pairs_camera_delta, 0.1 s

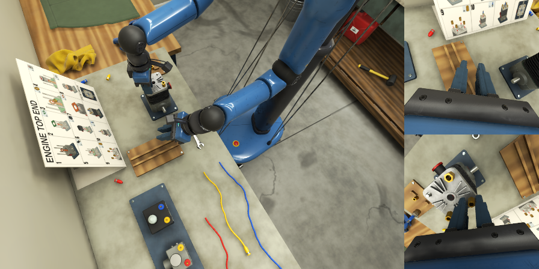R -199 -172 809, -3 40 92, 4 92 -39, 19. L -144 -2 786, -78 21 58, 5 -92 40, 20. Base. Camera 853, 3 -40 -92

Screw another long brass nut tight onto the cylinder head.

R: position x=+0 y=+0 z=+0 rotation rx=+0.8 ry=-11.5 rz=-26.1 | L: position x=+0 y=+0 z=+0 rotation rx=+0.0 ry=-0.1 rz=+0.1 | base forward=+0 left=+0 turn_left=+0.0
